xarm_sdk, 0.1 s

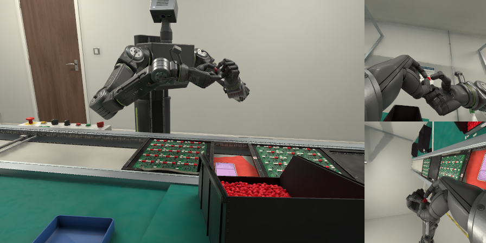R 538 -102 324, -2 96 28, 81 18 -55, 7, tips 14 24 90, 15 50 92, 5 36 59, -8 34 53, -18 33 47. L 540 -108 326, 6 -100 2, -53 -5 -84, 0, tips 15 -30 90, 16 -44 92, 5 -36 59, -8 -35 52, -18 -34 47. Camera 1127 -702 364, -77 58 -27, 60 80 1
right.set_servo_cartesian([538.1, -102.2, 324.4, -63.1, -51.7, -20.6])
right.set_gripper_position(75)
right.move_thumb(14.3, 23.7, 90.4)
right.move_index(15.4, 50.3, 92.0)
right.move_middle(5.3, 36.5, 59.3)
right.move_ring(-8.2, 33.7, 53.0)
right.move_little(-18.2, 33.1, 47.4)
left.set_servo_cartesian([539.7, -108.1, 326.4, -88.6, -32.4, -177.4])
left.set_gripper_position(0)
left.move_thumb(14.8, -30.0, 90.3)
left.move_index(15.9, -43.7, 91.6)
left.move_middle(5.0, -36.2, 59.0)
left.move_ring(-8.0, -34.6, 52.3)
left.move_little(-18.2, -33.6, 47.4)

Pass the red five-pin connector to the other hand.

right.set_servo_cartesian([538.0, -102.2, 324.4, -63.1, -51.7, -20.6])
right.set_gripper_position(98)
right.move_thumb(14.3, 24.7, 90.4)
right.move_index(14.4, 55.1, 92.0)
right.move_middle(5.3, 36.5, 61.3)
right.move_ring(-8.2, 33.7, 55.0)
right.move_little(-18.2, 33.1, 48.4)
left.set_servo_cartesian([539.7, -108.1, 326.5, -88.6, -32.4, -177.5])
left.set_gripper_position(1)
left.move_thumb(14.8, -32.0, 89.3)
left.move_index(15.8, -42.6, 91.1)
left.move_middle(4.9, -36.4, 59.1)
left.move_ring(-8.0, -34.7, 52.2)
left.move_little(-18.0, -33.6, 47.4)
